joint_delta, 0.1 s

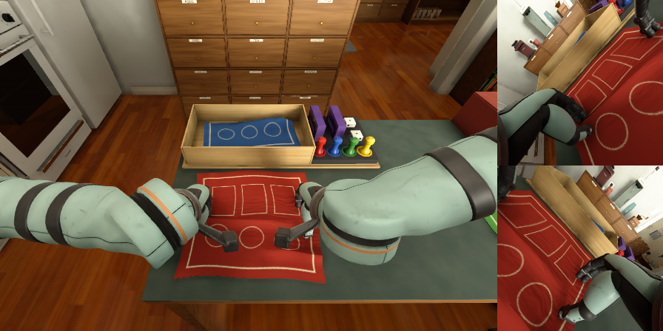R joints 129 59 -111 136 -152 83 -87, 482 -104 12, 1 0 -100, 100 0 1, 52, tips 13 5 104, 18 68 105, 4 70 105. L joints 86 53 -63 135 88 -125 137, 478 85 12, 1 0 -100, -100 0 -1, 11, tips 14 -30 103, 18 -52 104, 4 -54 104. Torso joints 95. Base. Head 0 28. Camera 264 0 403, 67 0 -74, 0 -100 0

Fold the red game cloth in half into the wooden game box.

R496499499496497497501484t500509501i500499500m500500501 L494498499497492504495513t499509502i500495501m500496501 B500500500
